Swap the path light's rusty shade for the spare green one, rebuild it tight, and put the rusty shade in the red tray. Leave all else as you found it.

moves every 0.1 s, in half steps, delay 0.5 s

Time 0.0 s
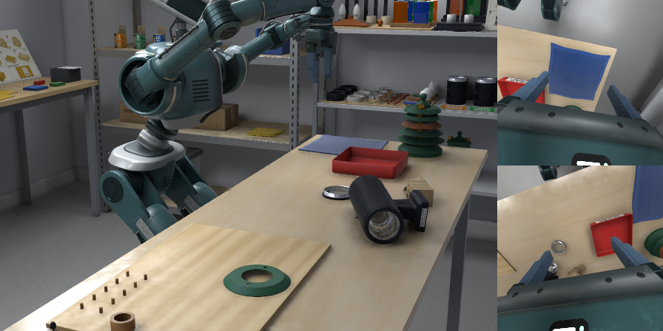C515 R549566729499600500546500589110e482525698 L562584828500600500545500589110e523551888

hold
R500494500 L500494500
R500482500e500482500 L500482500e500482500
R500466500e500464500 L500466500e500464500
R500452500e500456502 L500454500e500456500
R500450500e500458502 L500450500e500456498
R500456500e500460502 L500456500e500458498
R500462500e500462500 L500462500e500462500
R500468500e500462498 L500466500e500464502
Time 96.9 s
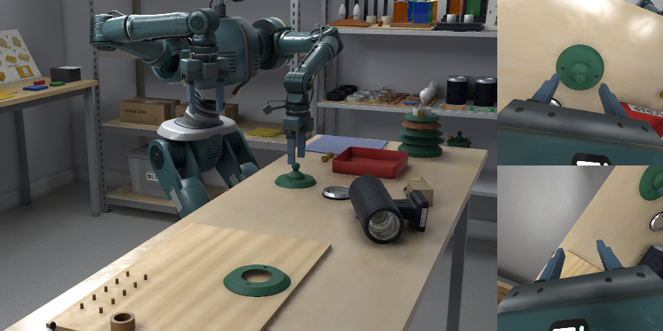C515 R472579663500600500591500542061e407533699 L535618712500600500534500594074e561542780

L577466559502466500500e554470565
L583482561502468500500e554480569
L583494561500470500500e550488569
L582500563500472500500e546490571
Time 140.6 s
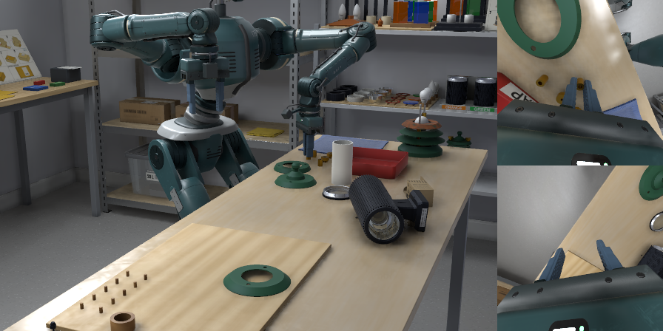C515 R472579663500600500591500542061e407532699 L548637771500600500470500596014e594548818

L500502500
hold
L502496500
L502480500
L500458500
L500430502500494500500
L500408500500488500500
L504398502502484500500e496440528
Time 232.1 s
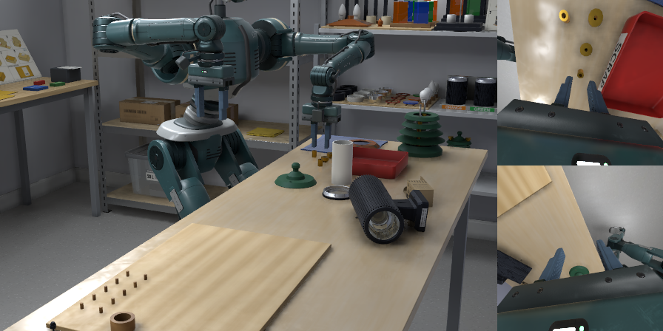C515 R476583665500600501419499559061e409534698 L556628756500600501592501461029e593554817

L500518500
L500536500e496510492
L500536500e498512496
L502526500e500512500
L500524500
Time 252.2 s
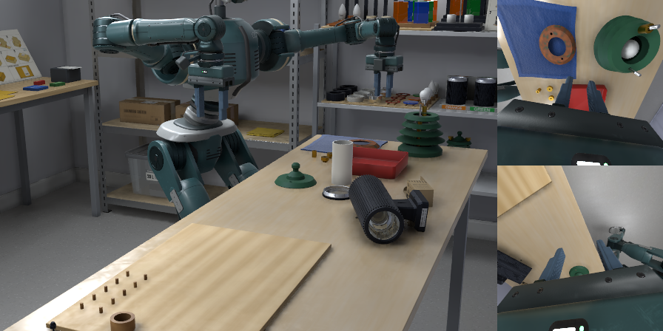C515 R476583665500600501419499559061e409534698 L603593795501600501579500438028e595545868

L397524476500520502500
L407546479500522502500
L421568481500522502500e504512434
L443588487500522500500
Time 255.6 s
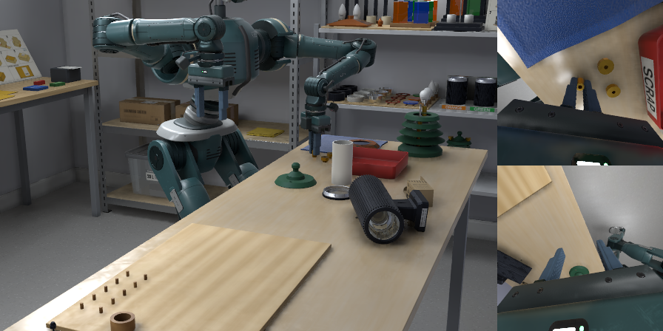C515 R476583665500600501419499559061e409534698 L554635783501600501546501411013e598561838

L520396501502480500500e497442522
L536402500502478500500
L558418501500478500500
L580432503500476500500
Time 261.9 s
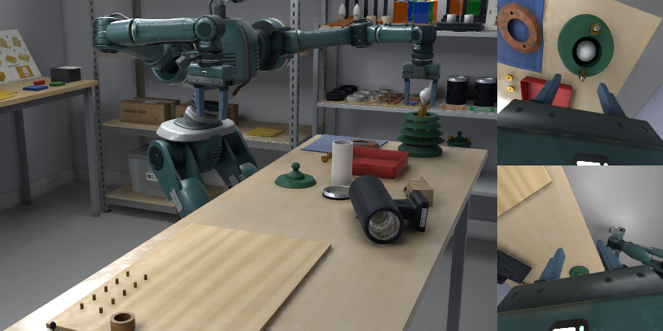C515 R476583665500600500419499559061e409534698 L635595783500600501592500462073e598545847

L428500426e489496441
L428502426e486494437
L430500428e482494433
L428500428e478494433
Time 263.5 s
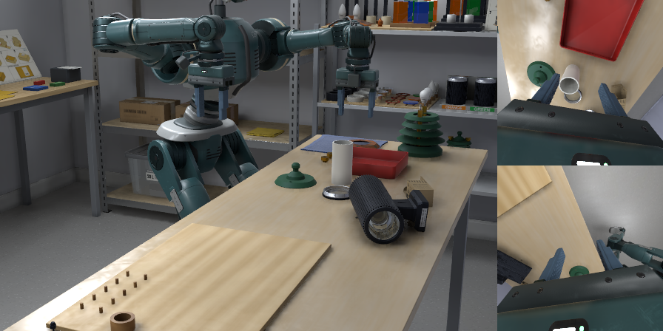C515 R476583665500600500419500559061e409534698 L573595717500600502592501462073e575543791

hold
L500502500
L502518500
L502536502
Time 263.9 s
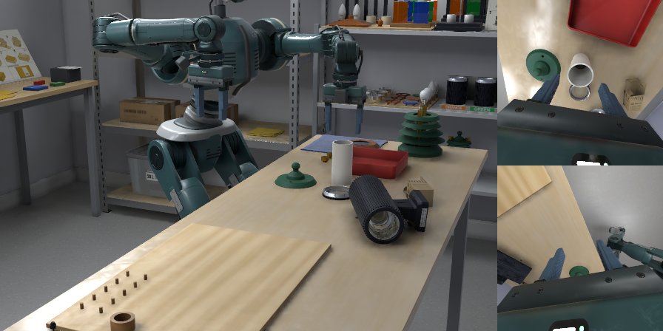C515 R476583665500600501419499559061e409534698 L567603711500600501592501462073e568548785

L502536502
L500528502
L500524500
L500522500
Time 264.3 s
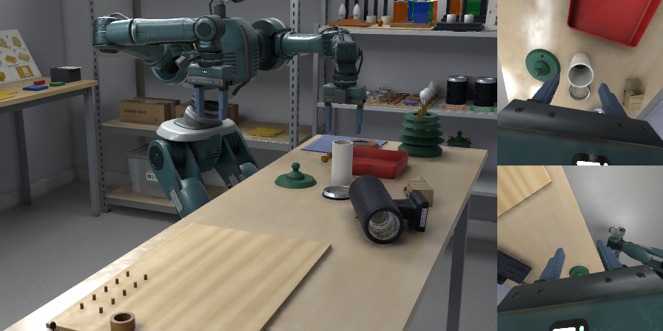C515 R476583665500600500419500559061e409534698 L567605711500600501592500462073e568549785

L500514500
hold
hold
hold
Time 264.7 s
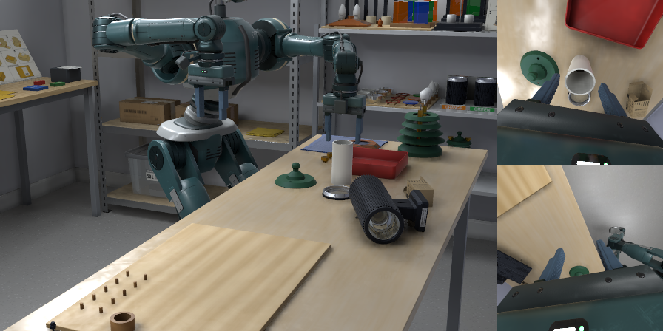C515 R476583665500600501419500559061e409534698 L567612711500600501592500461073e569553785

hold
L502500500
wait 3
L500500502500500500480
hold
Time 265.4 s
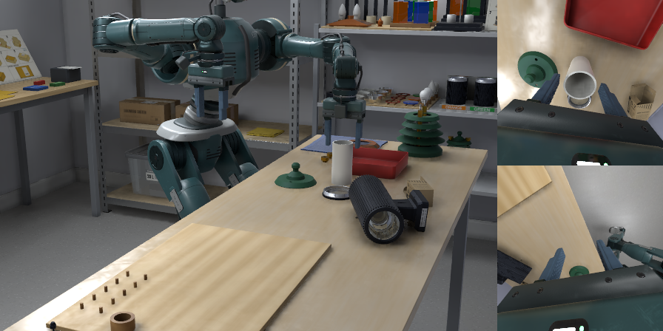C515 R476583665500600501419499559061e409534698 L567614711500600501592500462073e569554785

hold
hold
hold
hold
L500490500500500500497
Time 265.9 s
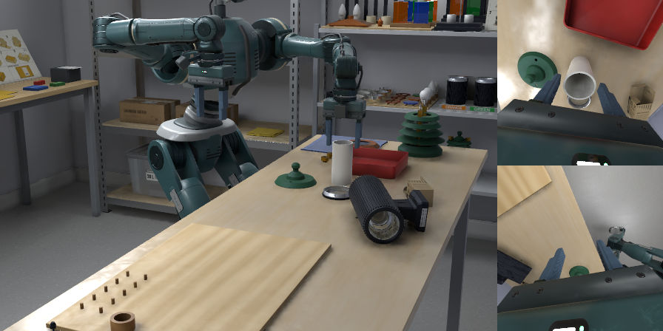C515 R476583665500600501419499559061e409534698 L567614711500600501592500462057e569554785

L500472500e498476498
L500446500
L500420500
L500402502
L500396502
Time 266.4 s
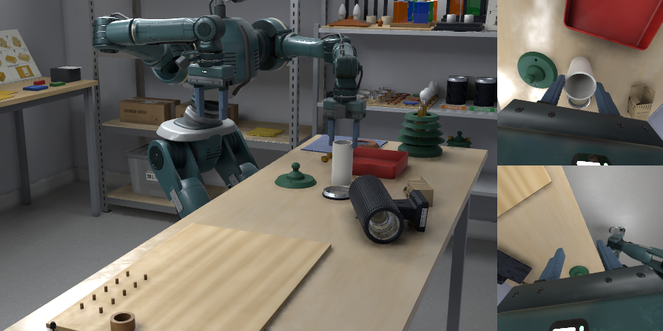C515 R476583665500600501419499559061e409534698 L567612711500600501592500462056e569553785

L506400506
L515402517
L528412532e511452523
L543424547e528454538
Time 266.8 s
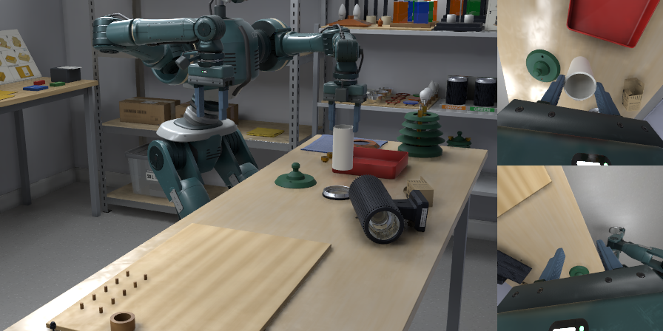C515 R476583665500600501419499559061e409534698 L567596711500600501592500462056e568544786

L553442559
L562460568500502500500
L566480572
L570492576
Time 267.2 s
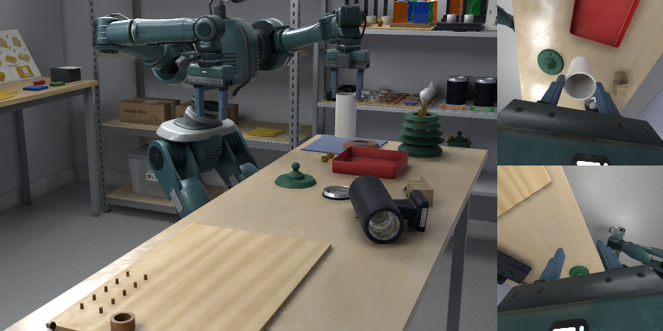C515 R476583665500600501419499559061e409534698 L572573717500600501592500462056e568534788

L570496576e548498573
L568500576e540498570
L568498574e534504568
L570500576e530506568
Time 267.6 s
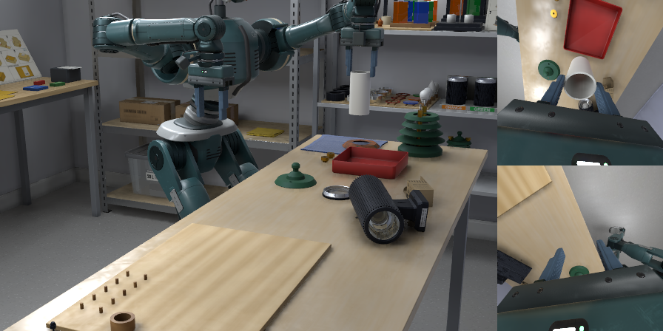C515 R476583665500600501419499559061e409534698 L586565732500600501592500461056e579530801

L570500576
L568500576
L568498576
L570498574500500498500
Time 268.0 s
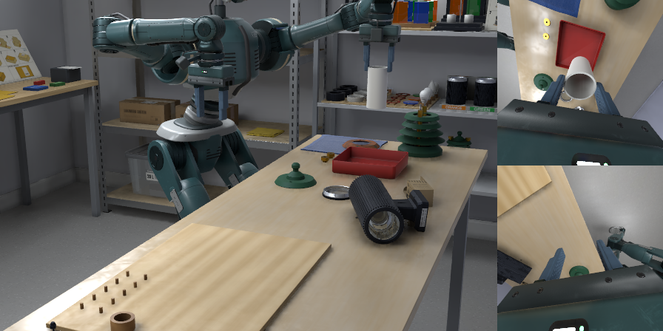C515 R476583665500600501419499559061e409534698 L599565747500600501592501461056e589530818

L570500574e509502555
L570500576
L568498576
L570500576
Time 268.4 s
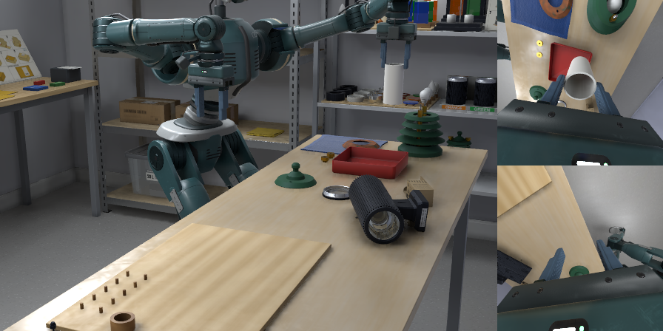C515 R476583665500600501419499559061e409534698 L614565764499600501592501461056e594532832

L566506570
L557520561
L539522544
L517510519
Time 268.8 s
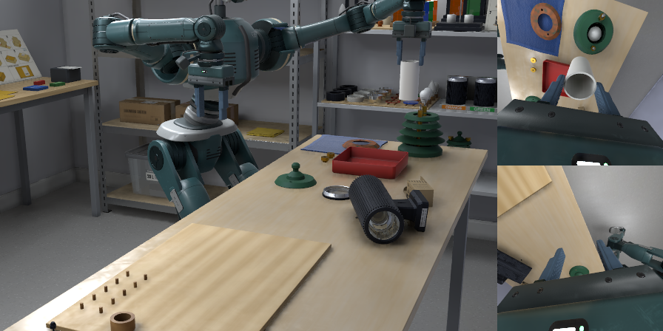C515 R476583665500600501419500559061e409534698 L629565781500600501592500461056e596534843

hold
hold
hold
L500500500
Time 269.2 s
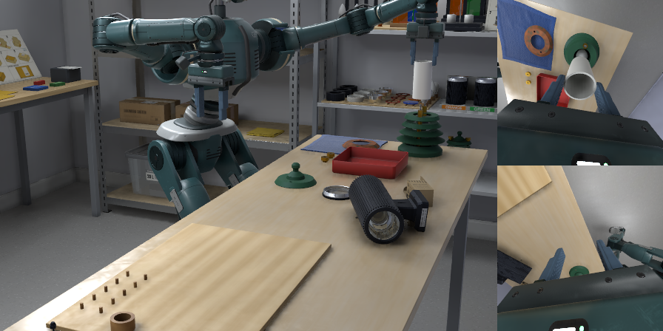C515 R476583665500600501419499559061e409534698 L641569795500600501592501461056e597537849

L500504500
L500524500e499504510
L500546500
L500552500
L500548500
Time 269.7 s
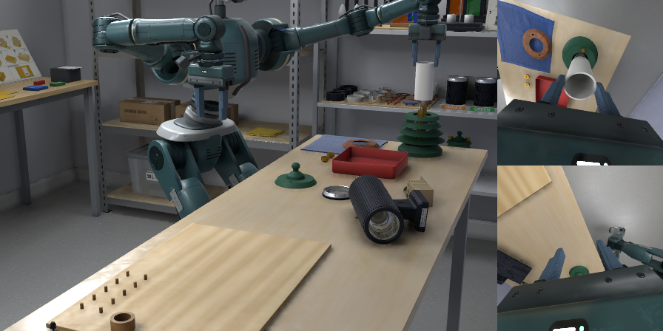C515 R476583665500600501419499559061e409534698 L642569795500600501592500461056e597537849

L500538500
L500526500
L500512500
hold
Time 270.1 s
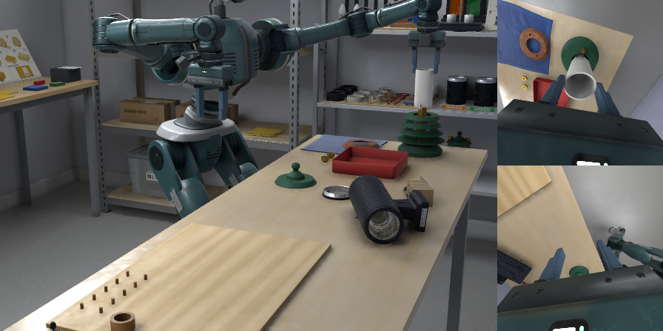C515 R476583665500600501419499559061e409534698 L642577795500600501592500461056e597539852

hold
L500514500
L500526500
L500528502
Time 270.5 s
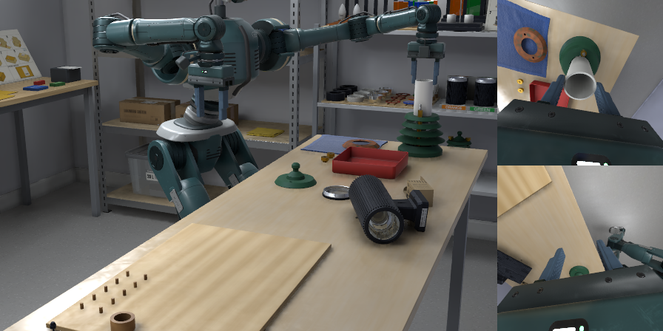C515 R476583665500600501419499559061e409534698 L642583795500600501592500461056e598542853

L500522500
L498512500
hold
hold
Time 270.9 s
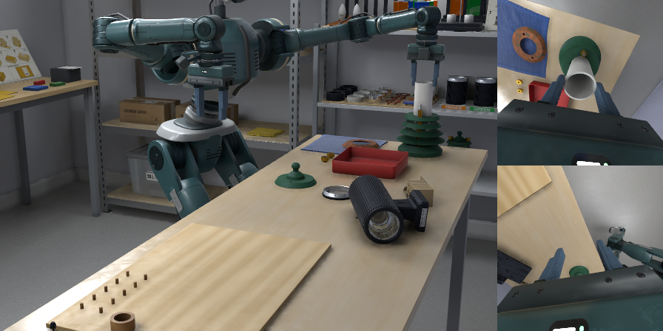C515 R476583665500600501419499559061e409534698 L642586795500600501592500461056e598543854

hold
L500512500
L500526500
L502528500
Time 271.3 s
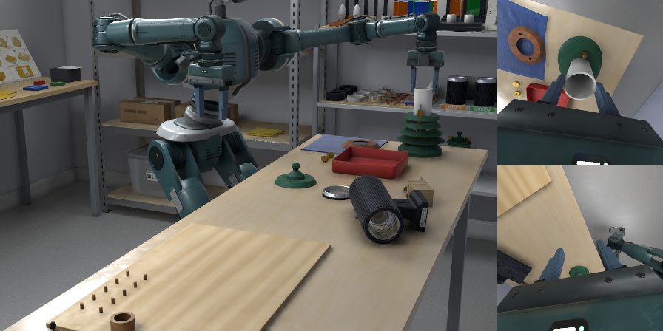C515 R476583665500600501419499559061e409534698 L642589796500600501592500461056e598545854

L502522500
L500512500
hold
hold
L500514500e500500502
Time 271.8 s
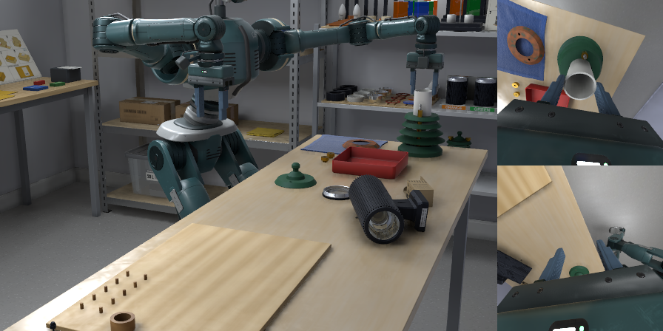C515 R476583665500600501419499559061e409534698 L642593796500600501592500461056e598546855

L500526500e500500502
L500528500
L500522500
L500512500
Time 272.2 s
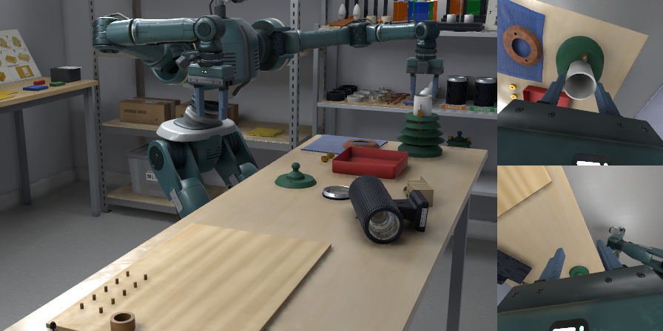C515 R476583665500600501419499559061e409534698 L642595795500600501592500461056e598547855

hold
hold
hold
L500512500
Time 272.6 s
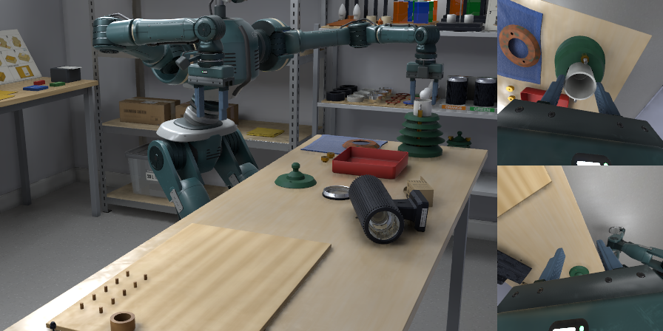C515 R476583665500600501419499559061e409534698 L642601796500600501592500461056e598548855

L500526500
L500526500
L500518500
hold
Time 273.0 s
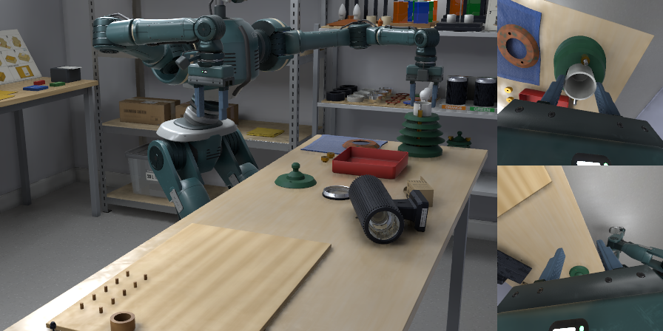C515 R476583665500600501419499559061e409534698 L642601796500600501592500461056e598548855

hold
hold
L500506500500500500510
hold
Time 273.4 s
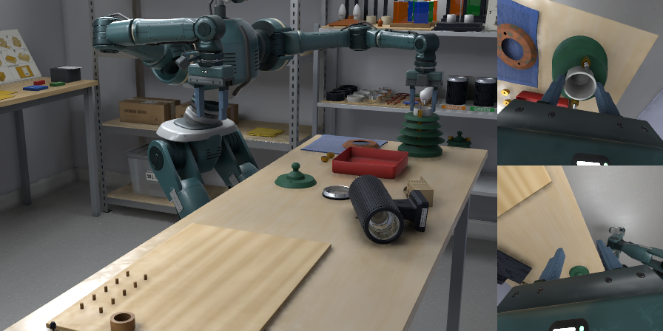C515 R476583665500600500419500559061e409534698 L642605796500600501592500461056e598550855

L500500500
L498490500
L500470500
L496452498500502500500
L475444483500514500500
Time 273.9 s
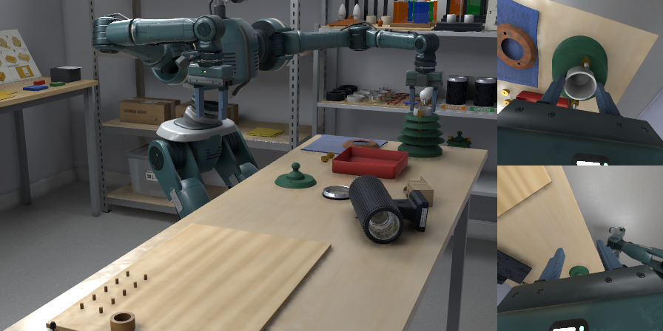C515 R476583665500600501419499559061e409534698 L642606796500600501592500461066e598550855

L452448463500526500500
L433468448500530500500
L421490439500530500500e501488476
L416502435502530500500e500490472
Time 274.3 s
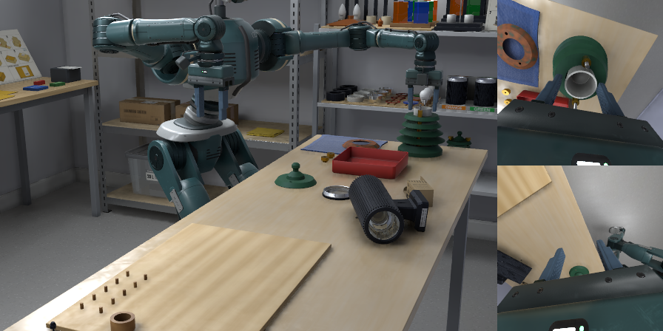C515 R476583665500600501419499559061e409534698 L642600795500600501592500460066e598548855

L414502435500530500500e500492464
L412500433500530502500
L414500435500530502500
L414500435500530500500
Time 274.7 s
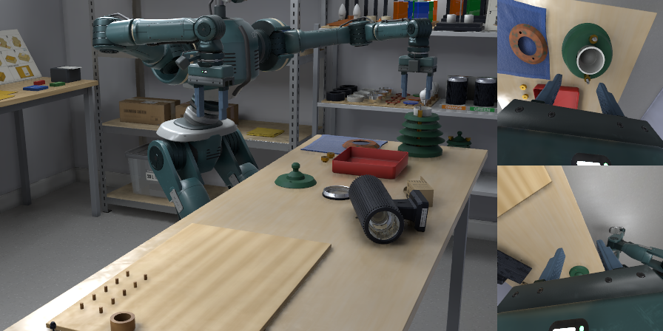C515 R476583665500600501419499559061e409534698 L630593786501600501583500444066e598545852

L414500435500530500500
L414502435500530502500e490490435
L414502435500530502500
L416500435500530500500
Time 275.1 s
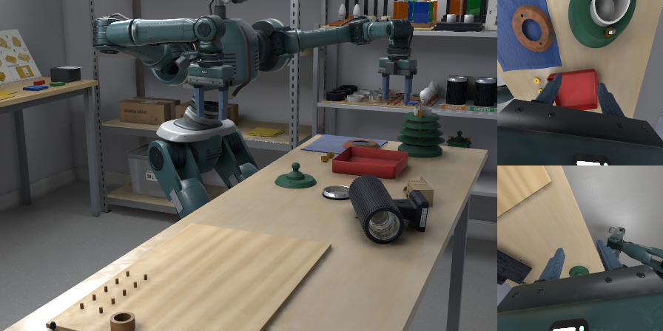C515 R476583665500600501419499559061e409534698 L611593771501600501568500426066e598544842

L414500435500530500500
L416500435498530500500
L416500435498530500500e466494428
L414500435500530500500e458494423
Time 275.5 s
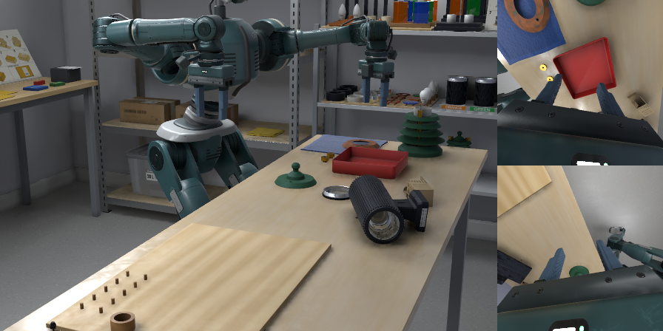C515 R476583665500600500419500559061e409534698 L590593755501600501546501411066e596542828

L414500435500530500500e452496423
L414502433500530502500e446500425
L416506435498530502500e442500429
L418518437498532500500
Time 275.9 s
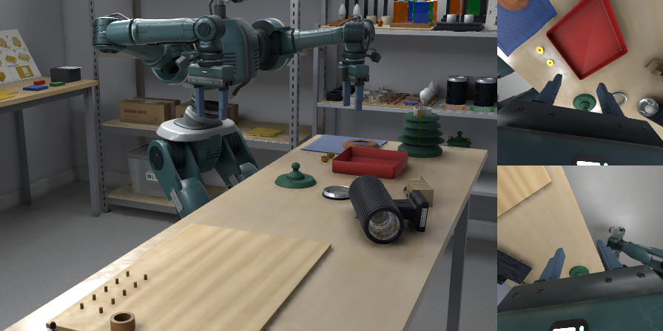C515 R476583665500600500419499559061e409534698 L573593742501600501527500404066e589542811

L421530439498534500500
L431554446500538500500
L446576457498540500500
L469594474498534500500
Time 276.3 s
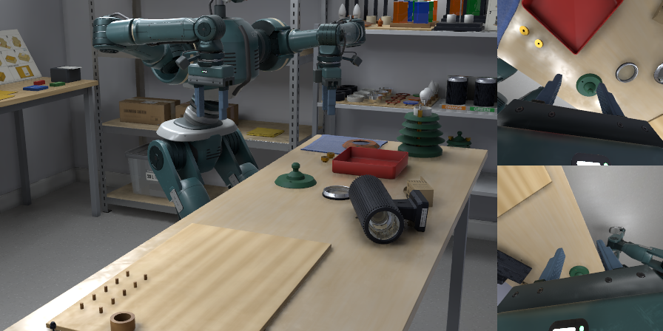C515 R476583665500600500419499559061e409534698 L554593727501600501504501400066e577542794

L487596489498524500500e487546489
L496558498498514500500
L500516500
L502502500500500500500
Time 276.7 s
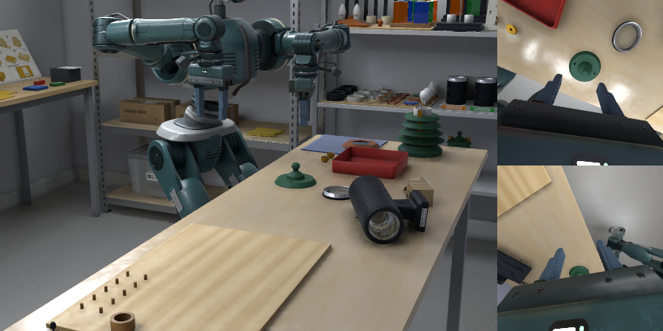C515 R476583665500600500419499559061e409534698 L536605713501600500472501404066e564549782

hold
L500500500
L500498500500500500476
hold
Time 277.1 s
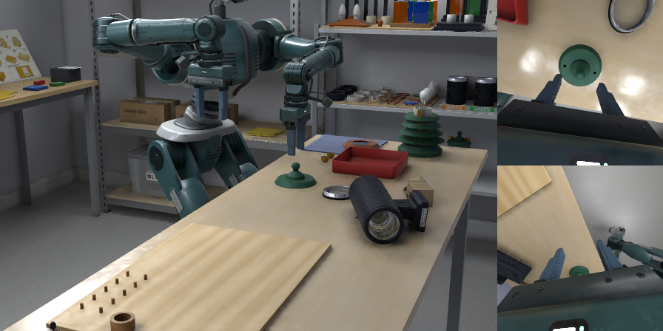C515 R476583665500600501419499559061e409534698 L535618712501600500460500408066e562555780

hold
hold
hold
hold
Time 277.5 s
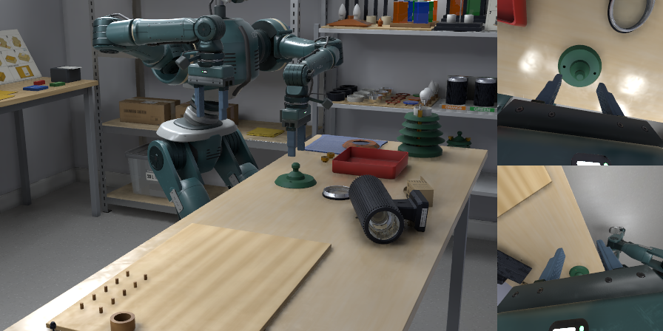C515 R476583665500600501419500559061e409534698 L535618712501600500461500408066e562555780

L500504500
L500522500500498500500
L498540500
L498542498
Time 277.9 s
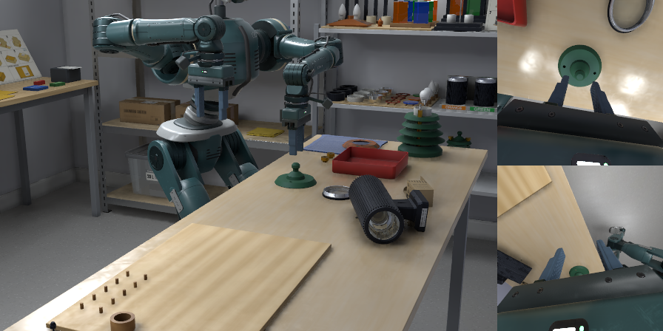C515 R476583665500600501419499559061e409534698 L535618712501600500460500408042e562555780

L500534498
L502530500
L500528500
L500516500
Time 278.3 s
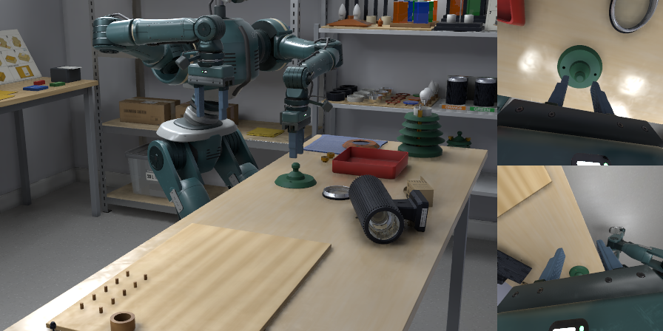C515 R476583665500600501419499559061e409534698 L534624712501600500461501408042e562558780

hold
L500500500
hold
L500500500500500500460
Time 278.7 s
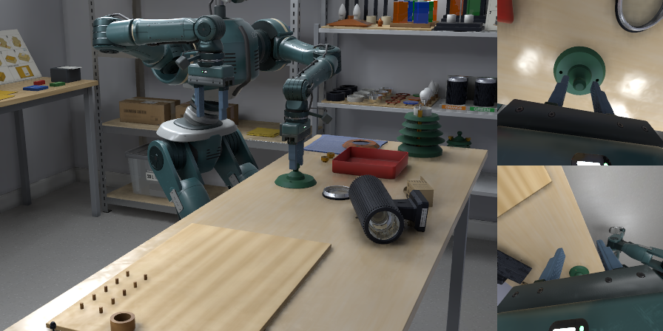C515 R476583665500600501419499559061e409534698 L535631711501600500461500408042e561562780

L500500500500500500460
L500500500500500500460
hold
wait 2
L500498500
